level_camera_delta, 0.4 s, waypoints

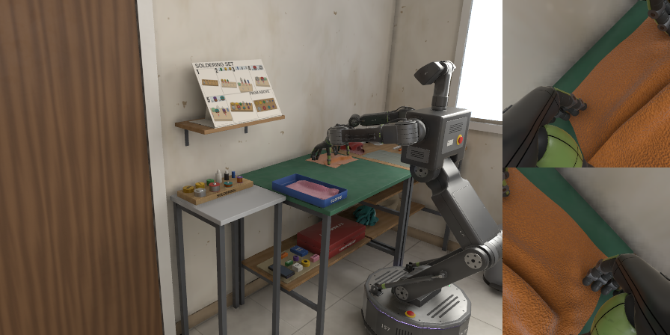R 563 689 2404, 16 98 -11, -77 19 61, 67, tips 15 5 124, 21 87 125, 4 87 125, -13 89 121, -27 88 109. L 422 695 2263, -3 100 2, 56 3 -83, 91, tips 15 3 125, 21 -102 125, 4 -102 125, -13 -102 122, -28 -101 104. Base. Camera 711, 0 31 95, 100 0 0

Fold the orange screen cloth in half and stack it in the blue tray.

R493503507501501502511t500499500i500510499m500510500r500501500l499503499 L495504504501499501505t501511495i500499500m500499500r500499500l500498500 B500500500
